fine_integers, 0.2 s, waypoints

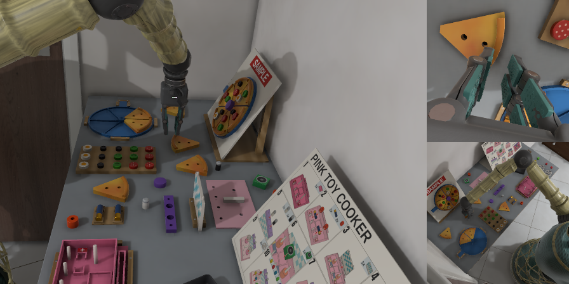R 780 -65 60, 0 1 -100, -94 34 1, 24. Camera 280 -1102 683, 47 73 -50, 87 -48 11
78015,-6526,5969,-17994,25711,179,2352

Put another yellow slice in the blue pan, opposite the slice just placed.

78191,-8465,5040,-17469,26157,29,2354
